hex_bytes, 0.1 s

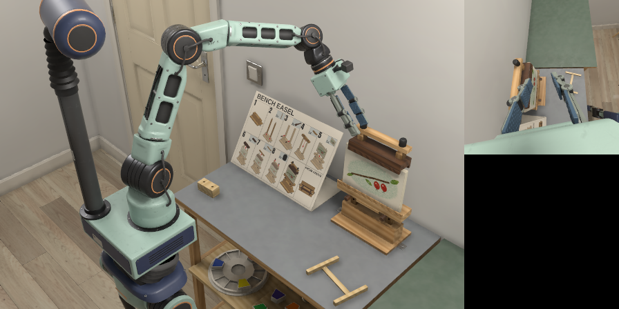R 317 884 1359, 50 81 -31, -54 1 -84, 50. Base. Camera 1350, -2 58 81, 100 4 0

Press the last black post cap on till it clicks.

7FC8077FC800800800A2C800800800
